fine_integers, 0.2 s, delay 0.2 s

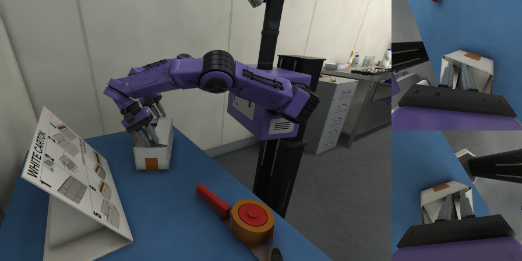R 465 -179 125, -46 10 -88, -86 18 47, 19. L 520 84 125, -46 10 -88, 86 -18 -47, 19. Base. Camera 530 757 473, -23 -88 -42, -97 24 1
46456,-17879,12485,17565,-21645,-5415,1903,52031,8371,12482,-21202,-17179,4261,1902,0,0,0

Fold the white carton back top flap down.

46834,-18059,11800,17562,-21623,-5410,1416,52268,8381,11787,-21147,-17267,4257,1404,3,-1,0
